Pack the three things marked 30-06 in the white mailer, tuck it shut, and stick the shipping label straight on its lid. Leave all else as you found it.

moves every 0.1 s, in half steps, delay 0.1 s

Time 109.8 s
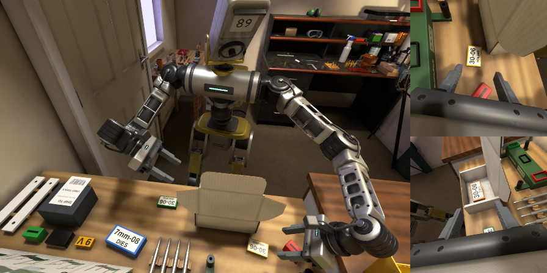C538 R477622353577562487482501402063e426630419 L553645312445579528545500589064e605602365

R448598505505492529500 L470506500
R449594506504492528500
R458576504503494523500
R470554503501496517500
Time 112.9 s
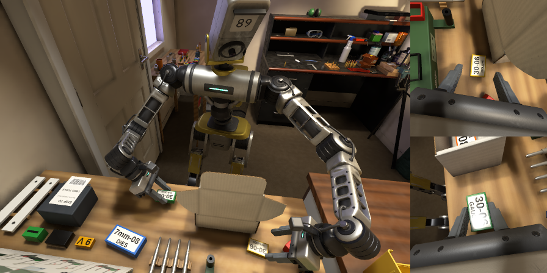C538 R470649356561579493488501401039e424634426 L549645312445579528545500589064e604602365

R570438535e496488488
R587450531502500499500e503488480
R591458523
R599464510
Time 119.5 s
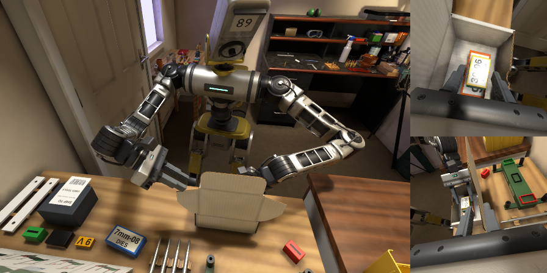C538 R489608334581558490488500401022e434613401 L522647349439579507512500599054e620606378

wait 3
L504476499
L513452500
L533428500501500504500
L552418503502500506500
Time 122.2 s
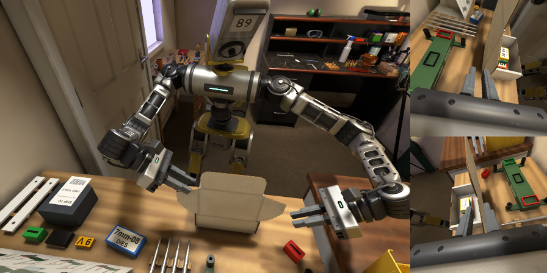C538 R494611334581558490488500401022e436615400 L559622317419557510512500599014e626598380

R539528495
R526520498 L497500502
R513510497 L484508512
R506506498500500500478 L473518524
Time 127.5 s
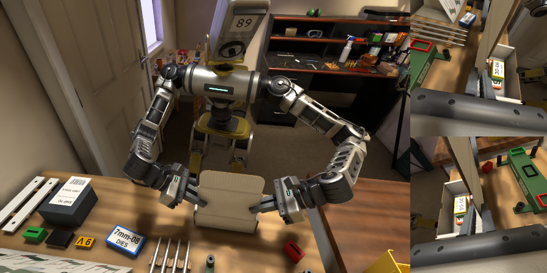C538 R503628334581558491489500401006e442623403 L535628330419558510513500599006e624603380

hold
hold
R504502499500500500497
hold
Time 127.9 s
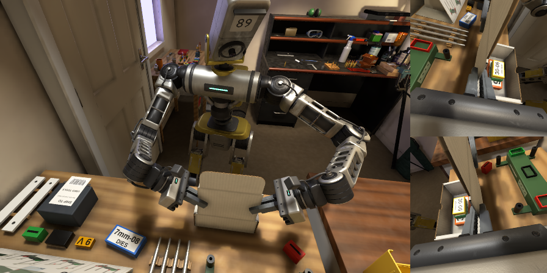C538 R503628333581558491490500401006e442623403 L535628329419558510512500599006e624602380

hold
R503502500500502500510
hold
R503502500
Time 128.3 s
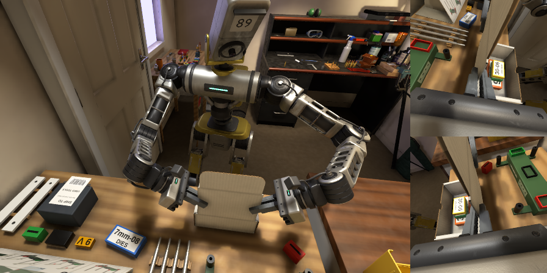C538 R504628333581558492490500401015e443623403 L535628329419558510512500599006e624602380

hold
R498496501500500500528
R496492508500502500500
R487492515500502500508
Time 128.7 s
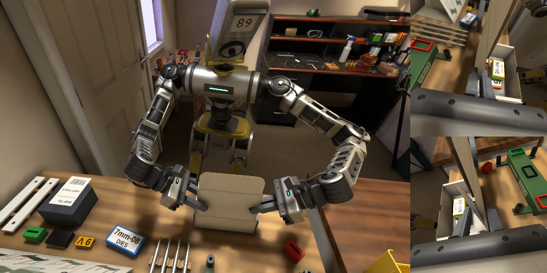C538 R504628333581558491489500401043e442624403 L535628329419558510512500599006e624602380

R471496518e472506516
R449494516e463500518
R431486515
R433460508499500498460
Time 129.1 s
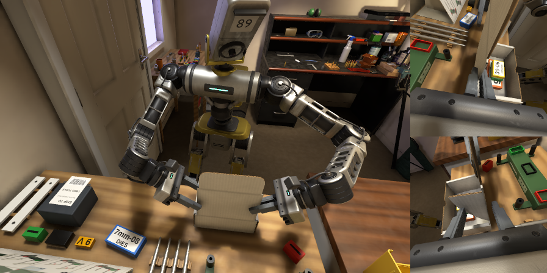C538 R496626337581558490488500401052e435624407 L535628329419558510512500599006e624603380

R452426504500500500460
R478416491500500500460
R499432476500500500481
R512448466
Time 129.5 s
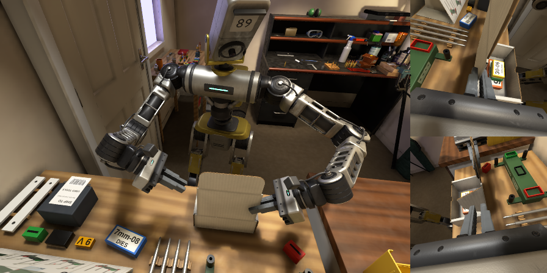C538 R488614337581557490488500401010e432618404 L535628329419558509512500599006e624603380

R515454463
R524454469
R543454480500500500500
R566464487
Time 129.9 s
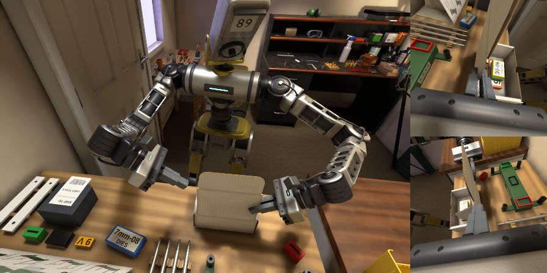C538 R491603330581557490488500401000e437608397 L535628329419558510512500599006e624603380

R585482490
R597496491
R597500491
R578500500
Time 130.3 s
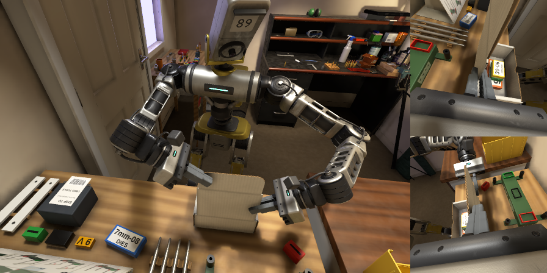C538 R510598328581557491488500401000e449604391 L535628329419558510512500599006e624603380

R549496518
R526498531
R517502535
R515508536 L500500497
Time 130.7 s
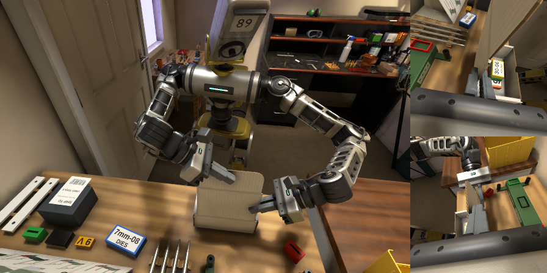C538 R520598331581557490488500401000e451607392 L535628330419558510512501599006e624603380

R511514537
R506522538 L499500496501498502500
R504532535 L498498494
R500540533e483534521
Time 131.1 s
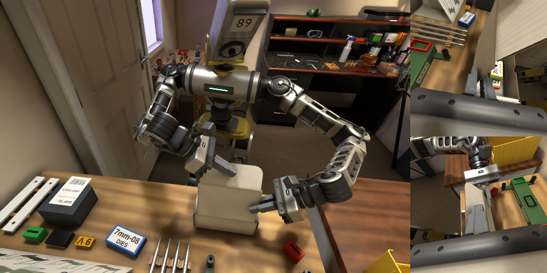C538 R521600338581557489488499401000e449612394 L535628330419558510513501599008e625603380

R496542528
R491540525
R486538521
R485530514 L502498496503496500508
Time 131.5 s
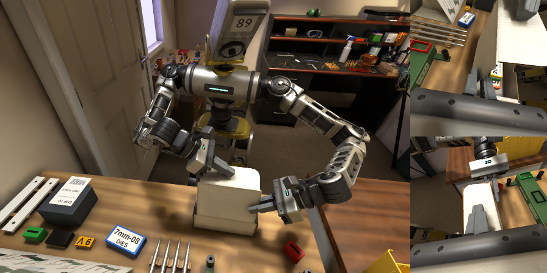C538 R521608344582557490488499401000e445620400 L534628330419558510513501599008e624603380

hold
R497508500
hold
L498498501500500500528
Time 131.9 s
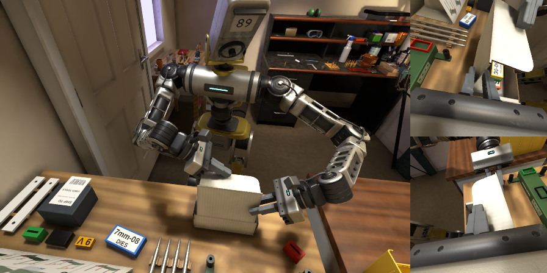C538 R520610345582557490488500401000e444621401 L535628330419557510512500599016e624603380

L499494508
L510492513500500500508
L530496510
L551494504
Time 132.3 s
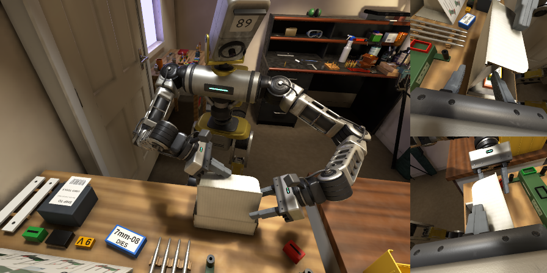C538 R520610345582557490488500401000e444621401 L536627331419557510512500599052e627601382

L570486496
L560476487500500500460
L527466479500500500460
L490466470500500500460
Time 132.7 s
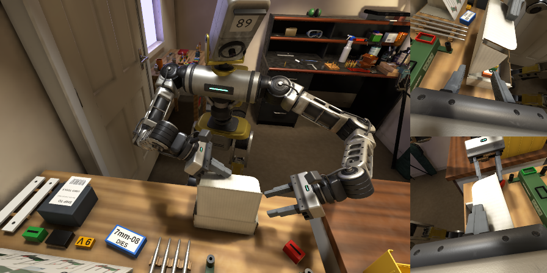C538 R520610345582557490488500401000e445621401 L548624331419557510512500599048e631598386

L463478465500500500483
L438490475
L415496495
L409498507e463506468
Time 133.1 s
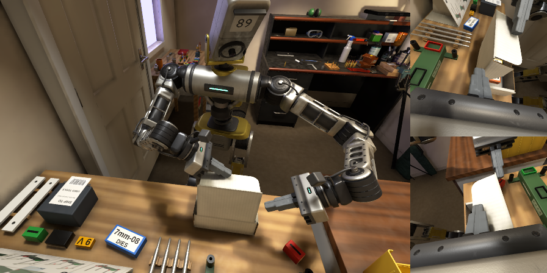C538 R520610345582557490488500401000e445621401 L541619324419557510512500599000e624600379

L420500511
L446500509
L476500505
L496500501
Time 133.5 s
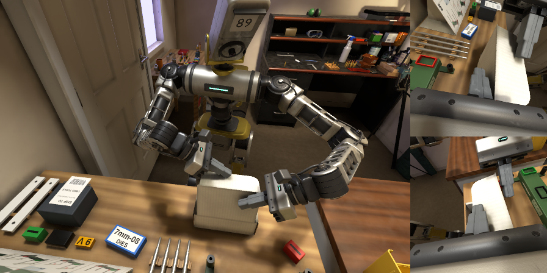C538 R520610345582557490488500401000e445621401 L524619326419557510512500599000e617601373

hold
hold
hold
R507518512494504502500 L498500514
R516532528488510504500 L496500528500502500500
